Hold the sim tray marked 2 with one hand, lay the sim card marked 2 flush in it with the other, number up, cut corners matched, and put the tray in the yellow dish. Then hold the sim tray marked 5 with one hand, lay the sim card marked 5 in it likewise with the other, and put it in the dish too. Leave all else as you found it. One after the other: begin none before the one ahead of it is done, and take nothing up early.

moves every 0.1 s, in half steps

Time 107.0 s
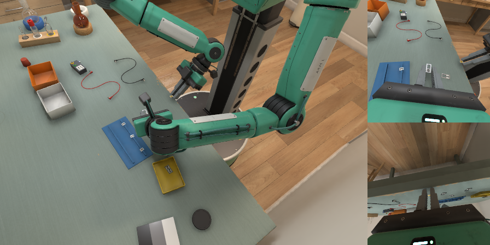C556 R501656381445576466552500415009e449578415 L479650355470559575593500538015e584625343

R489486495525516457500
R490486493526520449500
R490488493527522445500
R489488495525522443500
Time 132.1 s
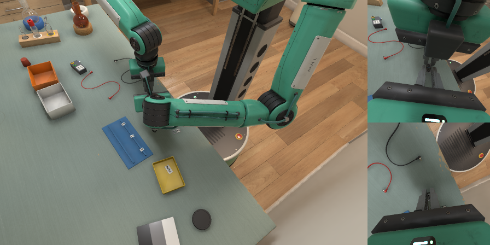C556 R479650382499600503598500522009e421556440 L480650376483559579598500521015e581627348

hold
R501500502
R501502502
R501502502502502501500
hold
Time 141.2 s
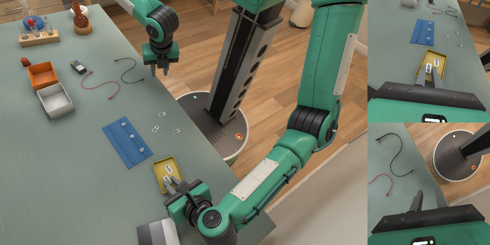C556 R488638391496598517597500523032e423550434 L500656298455559567583500556015e594614325

L501502502
L501502502
L499502502
L499502502
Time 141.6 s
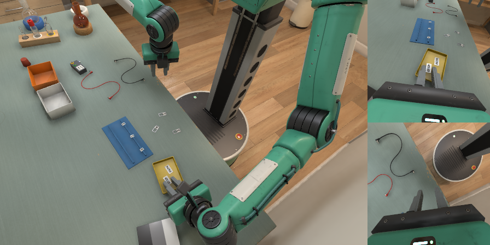C556 R488638391496598517597500523032e423550434 L500657298455559567583500556015e594614325

L501502502
L501502502
L501502502
L501498502
hold
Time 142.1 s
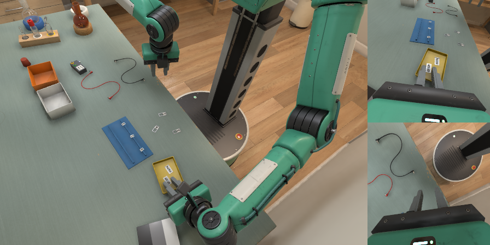C556 R488638391496598517597500523032e423550434 L500657298455559567583500556015e593614325

hold
hold
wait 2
L499498502500500500510
L499498502500500500506
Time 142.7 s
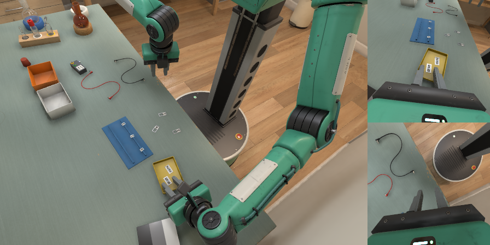C556 R488638391496598517597500523032e423550434 L500657298455559567583500556025e593614325

hold
hold
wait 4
L501492504
L501484504
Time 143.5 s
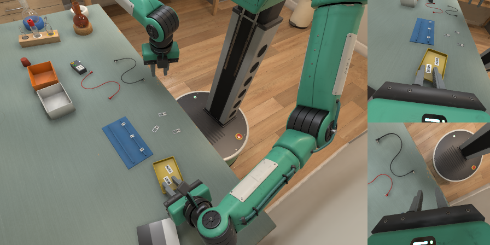C556 R488638391496598517597500523032e423550434 L500657299455559567583500556021e593614325

L501470502
L499462502
L499474502
hold
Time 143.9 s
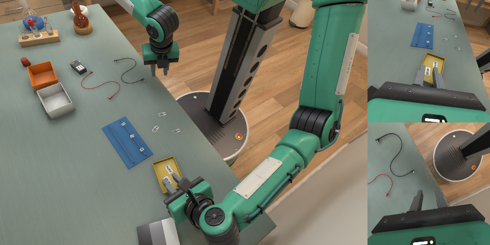C556 R488638391496598517597500523032e423550434 L500651298455559567583500556021e595613324

hold
L501484504
L504470507499500502519
L513450512
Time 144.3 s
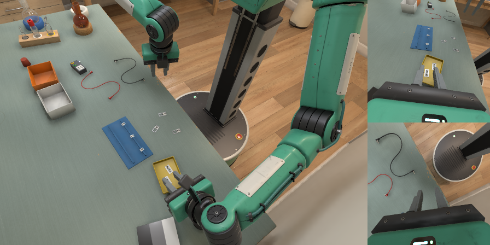C556 R488638391496598517597500523032e423550434 L501648299454559567583500556036e596613324

L521436519
L529428528
L534434533
L529448528
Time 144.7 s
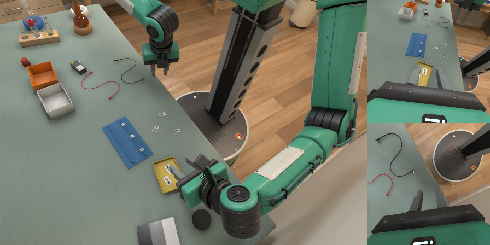C556 R488638391496598517597500523032e423550434 L507634304454559566582501557040e605612324

L519468520
L509484511
hold
hold
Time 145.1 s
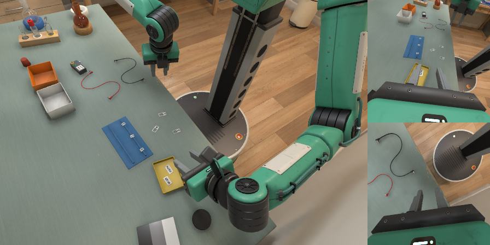C556 R488638391496598517597500523032e423550434 L509631306454559566582500557040e608612325

hold
hold
hold
hold
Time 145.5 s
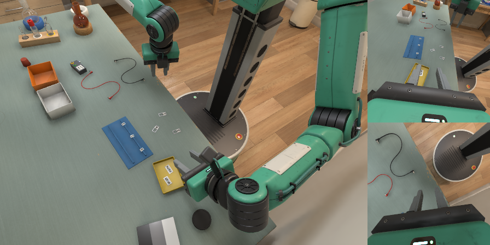C556 R488638391496598517597500523032e423550434 L509631306454559566583500556040e608612325

hold
hold
